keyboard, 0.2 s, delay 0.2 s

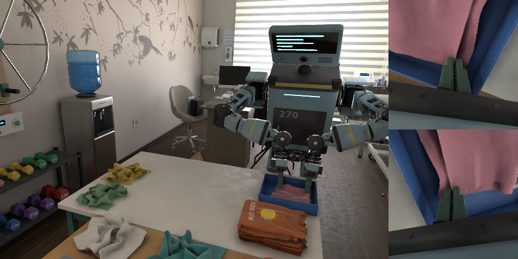R 398 592 1145, -3 97 -23, -32 -23 -92, 2. L 507 593 1106, -11 97 -20, 30 22 93, 3. Base. Camera 1420, 0 28 96, 100 -2 0

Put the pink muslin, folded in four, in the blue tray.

R> z14 L> z13
